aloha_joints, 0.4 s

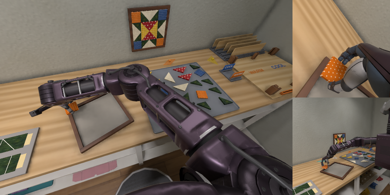R joints 85 -13 -98 69 52 -68 73, 517 233 66, 1 0 -100, 95 32 1, 51, tips 13 7 105, 20 71 105, 5 71 105, -8 35 51, -18 34 46. Torso joints 623. Base. Head -17 52. Camera 125 -19 517, 59 -19 -78, -29 -96 0
[1.481, -0.225, -1.711, 1.201, 0.902, -1.179, 1.283, 0.63, 0.013, 0.007, 0.105, 0.020, 0.071, 0.105, 0.005, 0.071, 0.105, -0.008, 0.035, 0.051, -0.018, 0.034, 0.046, 0.623, 0.000, 0.000, 0.000, -0.299, 0.900]

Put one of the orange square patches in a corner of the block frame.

[1.480, -0.227, -1.711, 1.196, 0.903, -1.177, 1.280, 0.45, 0.014, 0.012, 0.105, 0.020, 0.069, 0.105, 0.005, 0.068, 0.105, -0.008, 0.035, 0.051, -0.018, 0.034, 0.046, 0.623, 0.000, -0.001, 0.000, -0.299, 0.900]
